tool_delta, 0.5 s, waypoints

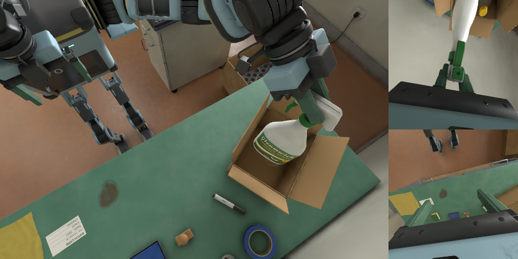R -311 394 263, 0 100 0, 86 0 51, 110. L 219 319 164, 60 64 -48, 62 2 78, 24. Camera 821, -1 93 37, 100 1 0

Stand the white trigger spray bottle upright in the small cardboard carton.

R500500500500500500500 L572500582500500500476
